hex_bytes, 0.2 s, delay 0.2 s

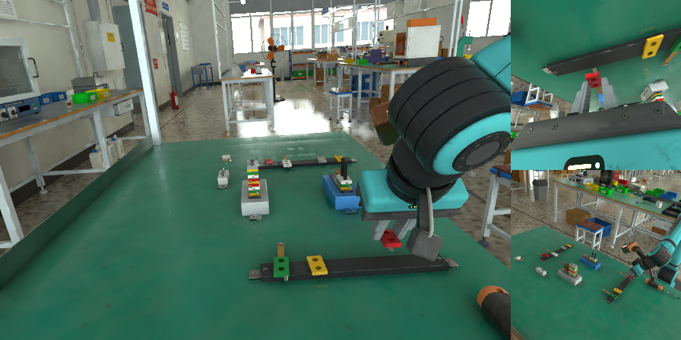R 175 253 426, 1 83 55, -100 0 2, 21. Base. Camera 314, -2 33 94, 100 6 0

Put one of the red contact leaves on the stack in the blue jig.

5CE80A8767E17FD7F6DBF800800800
